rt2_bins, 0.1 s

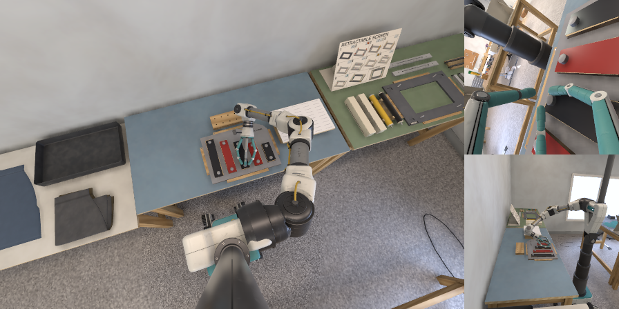R 358 -203 51, -83 33 -44, 40 -20 -90, 27, tips 0 -18 198, 18 9 199, -19 10 199. Base. Camera 32 -25 1140, 34 -11 -93, -30 -95 0

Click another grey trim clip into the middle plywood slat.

0 127 128 128 121 108 129 212 128 127 128 128 128 128 128 128 128 128 128 128
